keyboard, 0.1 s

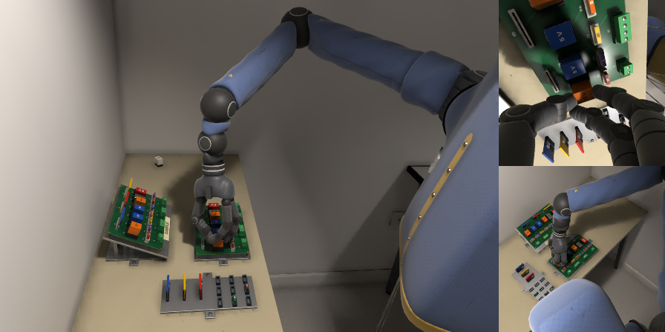R -42 679 847, 9 96 -27, 96 -15 -23, 4, tips 0 -18 175, 15 23 179, -15 -7 171. Base. Camera 748, 3 47 88, 100 -7 0

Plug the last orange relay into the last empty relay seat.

> f1 x4
